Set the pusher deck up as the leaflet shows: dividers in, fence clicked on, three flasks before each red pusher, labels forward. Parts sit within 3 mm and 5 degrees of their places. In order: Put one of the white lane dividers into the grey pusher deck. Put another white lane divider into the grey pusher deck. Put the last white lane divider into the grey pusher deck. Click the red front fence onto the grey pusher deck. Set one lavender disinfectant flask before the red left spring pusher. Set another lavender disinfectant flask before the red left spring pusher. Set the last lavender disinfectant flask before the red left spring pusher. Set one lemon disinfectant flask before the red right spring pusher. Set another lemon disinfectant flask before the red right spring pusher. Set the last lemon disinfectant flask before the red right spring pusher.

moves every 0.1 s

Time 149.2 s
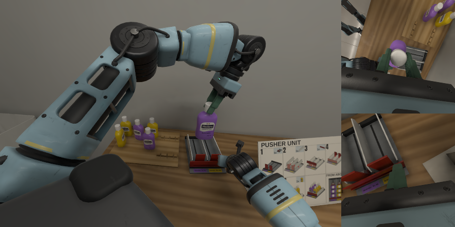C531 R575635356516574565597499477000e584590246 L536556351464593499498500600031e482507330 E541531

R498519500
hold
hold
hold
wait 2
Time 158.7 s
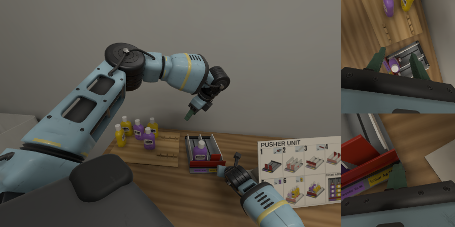C531 R577653357517573566597499476000e579593247 L524579378467590528564500576056e471516340 E541531

L486495510501519501500e471499506
L486497510501519501500
L486499509501519501500
L486500509502519501500
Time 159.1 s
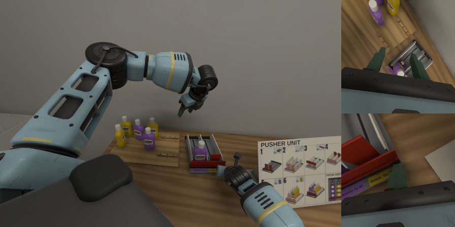C531 R577653357517573566597499476000e579593247 L518577381476589539584499555056e459516342 E541531

L486501509502518501500e471507505
L487501509501518501500e470510505
L487501509501519501500e471508503
L487501508502519501500e470507501
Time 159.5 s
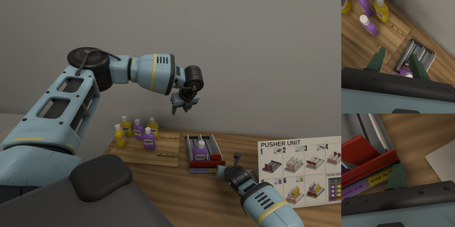C531 R577653357517573566597499476000e579593247 L512577384486587547595499530056e446518343 E541531

L486501508502519501500e469508500
L487501508501519500500e468506498
L487501508501519500500e470507497
L487501508501519500500
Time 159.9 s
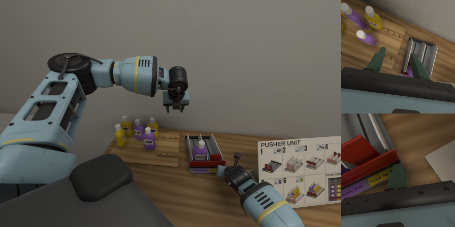C531 R577653357517573566597499476000e579593247 L507577387498586551600499505056e433521342 E541531

L487501508502518500500
L488500508502518500500e470520497
L488500508502519500500
L487502508501519499500
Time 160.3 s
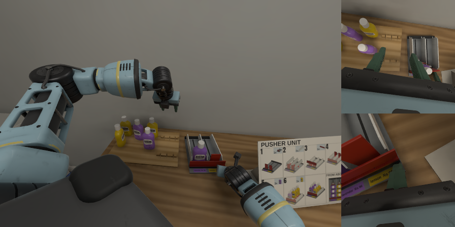C531 R577652356517573566597499476000e579593247 L500576389514585551597500474056e420528340 E541531

L487499507501519499500
L487501507501519499500
L488501507502519499500
L487501507502518499500
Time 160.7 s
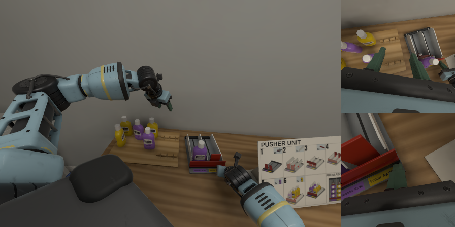C531 R577652356517573566597499476000e579593247 L494576392529583547585499448056e409535336 E541531

L487501506501518499500
L487500506501519499500
L487502507502519499500
L486504507502519499500
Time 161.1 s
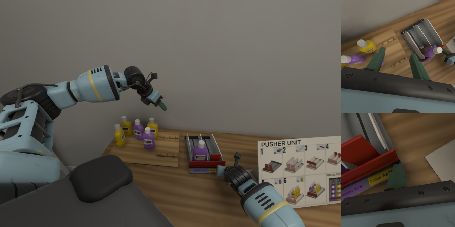C531 R577652356517573566597499476000e579593247 L488576394543581539568500427056e401541332 E541531

L486505506501519499500
L486507506501519499500
L487511506501519499500
L486515505501519498500
